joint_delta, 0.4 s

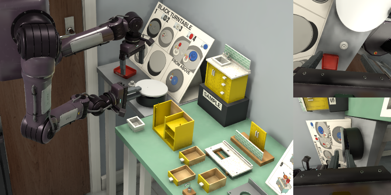R joints -7 -1 -48 77 29 11 93, 484 96 70, 93 34 -11, -10 -3 -99, 18. L joints 14 1 5 90 -2 -104 -61, 518 260 90, 0 0 -100, -85 -53 0, 110. Torso joints 837. Base. Camera -81 -1435 1154, 30 77 -56, 94 -35 3

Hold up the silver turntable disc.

R521483508470493502504499 B500500500
